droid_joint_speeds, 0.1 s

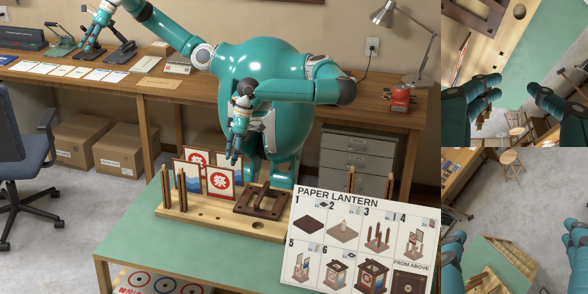R joints 41 120 2 97 -82 87 -25, 405 -522 525, 59 -29 -75, -68 -68 -28, 126, tips 0 -75 146, 12 74 147, -12 74 147. L joints 100 54 -72 101 -91 80 99, 513 87 264, 30 -12 -95, 84 50 20, 33, tips 0 26 145, 12 -25 147, -12 -25 147. Torso joints 482. Base. Camera 1924 715 1221, -78 -37 -51, -41 91 -3

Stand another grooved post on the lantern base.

[0.00, 0.00, 0.00, 0.00, 0.00, 0.00, 0.00, 0.00, 0.000, 0.000, 0.000, 0.000, 0.000, 0.000, 0.000, 0.000, 0.000, -0.06, -0.48, 0.14, -0.69, 0.34, -0.09, -0.75, 0.74, 0.000, 0.000, 0.000, 0.000, 0.000, 0.000, 0.000, 0.000, 0.000, 0.000, 0.000, 0.000, 0.00]
